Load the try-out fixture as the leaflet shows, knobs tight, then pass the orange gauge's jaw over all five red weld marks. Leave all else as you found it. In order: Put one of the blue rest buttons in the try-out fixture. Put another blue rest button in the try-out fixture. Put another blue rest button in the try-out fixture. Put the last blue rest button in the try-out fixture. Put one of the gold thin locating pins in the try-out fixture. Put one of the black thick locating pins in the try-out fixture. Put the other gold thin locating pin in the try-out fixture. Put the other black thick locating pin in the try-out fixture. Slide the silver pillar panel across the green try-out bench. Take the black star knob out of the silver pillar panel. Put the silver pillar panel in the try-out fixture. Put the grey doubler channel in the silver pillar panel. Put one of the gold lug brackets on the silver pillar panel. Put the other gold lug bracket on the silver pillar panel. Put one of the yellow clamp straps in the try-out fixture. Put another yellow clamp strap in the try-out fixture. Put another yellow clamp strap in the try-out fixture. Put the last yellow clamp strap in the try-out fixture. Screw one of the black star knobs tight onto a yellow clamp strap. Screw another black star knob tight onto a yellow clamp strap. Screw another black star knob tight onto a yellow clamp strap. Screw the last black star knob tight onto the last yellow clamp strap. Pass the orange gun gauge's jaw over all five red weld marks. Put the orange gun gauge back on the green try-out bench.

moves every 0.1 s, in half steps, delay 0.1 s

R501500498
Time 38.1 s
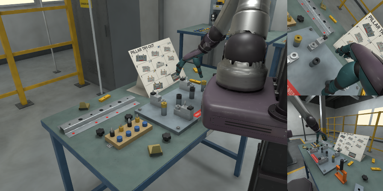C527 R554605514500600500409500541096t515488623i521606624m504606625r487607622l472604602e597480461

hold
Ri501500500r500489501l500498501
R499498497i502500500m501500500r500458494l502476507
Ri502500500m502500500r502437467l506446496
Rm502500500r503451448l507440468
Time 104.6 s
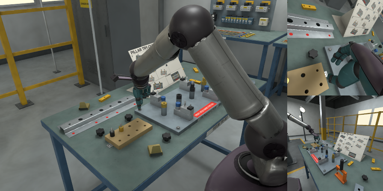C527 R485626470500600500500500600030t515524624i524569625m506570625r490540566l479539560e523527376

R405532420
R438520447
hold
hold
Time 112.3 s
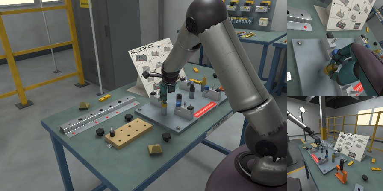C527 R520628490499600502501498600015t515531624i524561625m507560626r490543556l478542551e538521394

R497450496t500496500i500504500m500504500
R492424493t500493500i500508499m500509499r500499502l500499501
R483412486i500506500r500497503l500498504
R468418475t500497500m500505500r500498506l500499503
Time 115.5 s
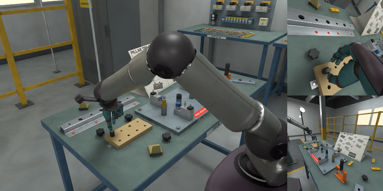C527 R461637449500600500500500600030t515524624i524569625m507570625r490540566l479539560e513537365

R504550500
R504532500i500495500m500495500
R503514499500500500500t500504500i500495500m500495500
Rt500504500i500495500m500495500
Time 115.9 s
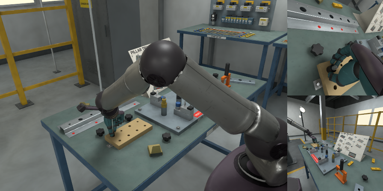C527 R461644449500600500501500600019t515529624i524563625m507564625r490540566l479539560e510540365

Rt500504500i500495500m500495500
Rt500499500i500499500m500494500
Rt501504499i499497499m500498499
Rt501511497i499495498m499497498r500500498l500500498
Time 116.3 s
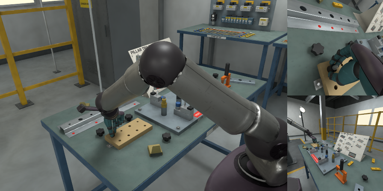C527 R461644449500600500501500600016t515529625i524561626m507559626r490540566l479539560e509541365

Rt501514496i499494498m499497497r500500497
Rl501500497
Rm500495498r500500497
Ri498493498r500500497l501501497
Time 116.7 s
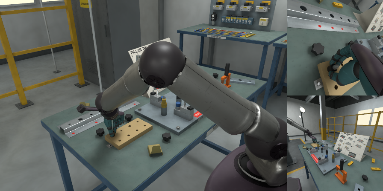C527 R461644449500600500501500600013t514532624i524560625m506560625r490540563l479539557e509541365

R504492502r500500497
R504468502t502512497r500500497l500500498
R505440503r500500497l500500498
R511420506l500500498
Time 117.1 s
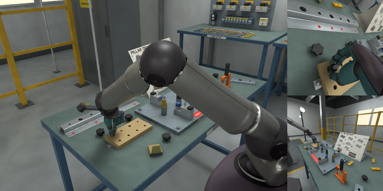C527 R461640449500600500501500600013t515532624i524561626m506560625r491540559l479539554e511539365

R520412513t501513496i499492497r499501498l500501498
R538414526t501515495i499491497m500494497
R556416540m500493497l500501499
R573424554r500501499l500501499
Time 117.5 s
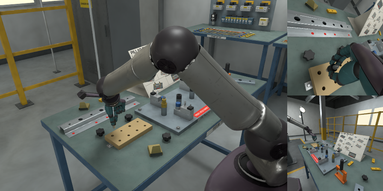C527 R465627453500600500501500600013t514532624i524560625m506560625r490541557l479541552e518531366

R588430564t502515495
R607440579r500502499
R622448590
R635456599
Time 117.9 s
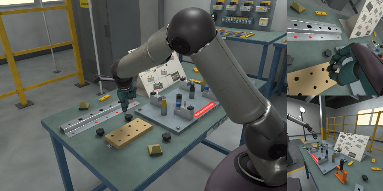C527 R480617464500600500501500600013t515532624i524560625m506560625r490543556l478541551e527523372

R640462602502500501500
R643466606
R644468604
R643468606
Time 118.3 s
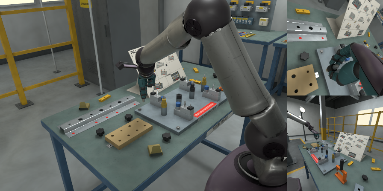C527 R502612481500600500500500600013t515532624i524560625m506560625r490543556l478541551e537518382

R642468603
R640474602
R635484599
R623498588
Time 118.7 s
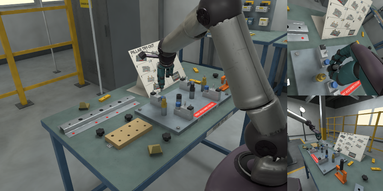C527 R523608497500600500500500600013t515532624i524560625m506560625r490543556l478541551e547516393

R606510577502500501500
R587528562
R571544550
R551560535
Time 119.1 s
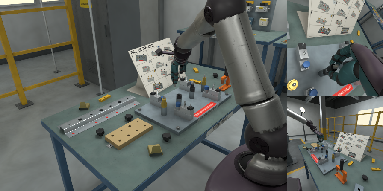C527 R538611508499600500500500600013t515532624i524560625m506560625r490543556l478541551e552518403

R533564523
R518550512
hold
hold
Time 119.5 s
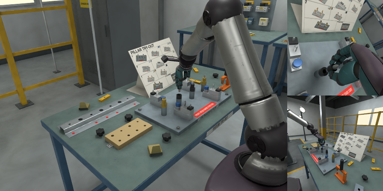C527 R542620512499600500500500600013t515532624i524560625m506560625r490543556l478541551e553521409

hold
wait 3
R500498496
hold
hold
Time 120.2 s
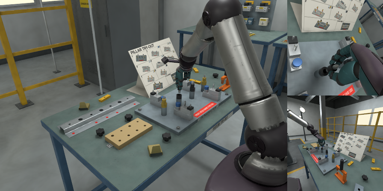C527 R542620512499600501501499600013t515532624i524560625m506560625r490543556l478541551e553521409

hold
hold
R499508497502500501500
R499516497
R499522497
